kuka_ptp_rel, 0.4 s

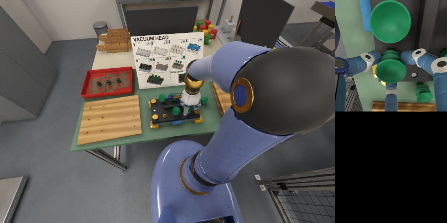R joints 9 -2 6 133 0 48 28, 354 -16 84, 0 0 -100, 86 -51 0, 32, tips 0 -24 146, 21 12 146, -21 12 146. Torso joints 444. Base. Head -9 57. Camera 9 141 635, 53 -8 -84, -15 -99 0

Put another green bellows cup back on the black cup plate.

PTP_REL {A1 -0.05, A2 1.16, A3 0.03, A4 0.62, A5 -0.17, A6 -1.73, A7 0.20}
GRIP(16.8)
SET_thumb({thumb_x 0.0, thumb_y 6.0, thumb_z -4.5})
SET_index({index_x -6.1, index_y -3.4, index_z -6.7})
SET_middle({middle_x 6.7, middle_y -4.3, middle_z -7.5})
